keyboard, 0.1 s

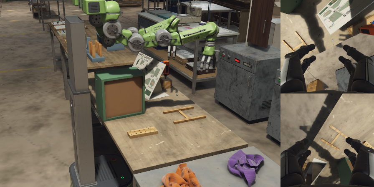R 442 644 1971, -1 100 0, -54 0 -84, 99, tips 19 -58 147, 18 57 146, -18 57 147, -18 -57 147. L 235 653 2274, 0 100 0, 17 0 98, 74, tips 19 50 147, 18 -40 147, -18 -41 147, -18 42 147. Base. Camera 988, 0 39 92, 100 0 0

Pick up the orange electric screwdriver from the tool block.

R> x1 L> a2 f5 w22 q3 x11 thumb 0 -3 0 index 0 2 0 middle 0 2 0
